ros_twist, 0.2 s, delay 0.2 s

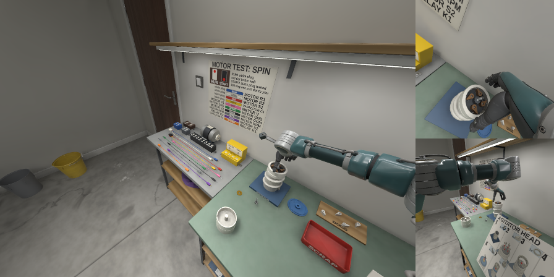R 639 -363 204, 0 -1 -100, 71 -70 0, 96, tips 15 -12 123, 21 106 124, 4 106 125, -13 107 122, -28 104 102. Base. Head 0 35. Camera 142 -5 708, 82 0 -58, 0 -100 0

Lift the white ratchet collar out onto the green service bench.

twist: {linear: {x: 0.001, y: 0.001, z: -0.063}, angular: {x: -0.02, y: -0.02, z: 0.00}}
gripper: {position: 0.096}
thumb: {thumb_x: 0.000, thumb_y: 0.000, thumb_z: 0.000}
index: {index_x: 0.000, index_y: 0.000, index_z: 0.000}
middle: {middle_x: 0.000, middle_y: 0.000, middle_z: 0.000}
ring: {ring_x: 0.000, ring_y: 0.000, ring_z: 0.000}
little: {little_x: 0.000, little_y: 0.000, little_z: 0.000}
cmd_vel: {linear: {x: 0.000, y: 0.000}, angular: {z: 0.00}}
head: {pan: 0.00, tilt: 0.00}
